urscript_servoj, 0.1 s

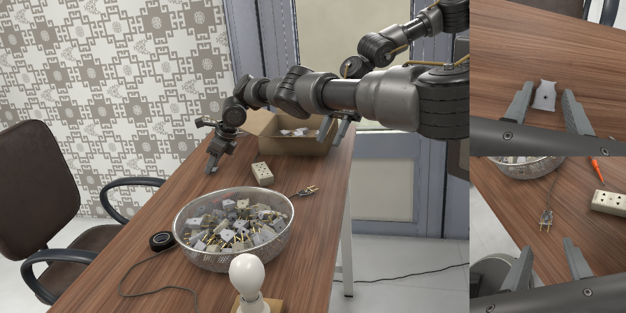R joints 100 0 -113 82 -23 26 -97, 502 173 864, -19 68 -71, 96 27 0, 43. L joints 87 8 -140 16 -54 18 -19, 786 416 766, 36 36 -86, 70 -72 -1, 41. Torso joints 596. Camera -385 848 1335, 84 -37 -40, -46 -88 -14
servoj([1.7513, -0.0030, -1.9638, 1.4281, -0.4030, 0.4507, -1.6916]) # right
rq_move(156) # right
servoj([1.5175, 0.1317, -2.4373, 0.2874, -0.9479, 0.3070, -0.3289]) # left
rq_move(160) # left
set_torso([0.596])

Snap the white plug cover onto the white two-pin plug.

servoj([1.5237, 0.1390, -2.4109, 0.3030, -0.9583, 0.2819, -0.3404]) # left
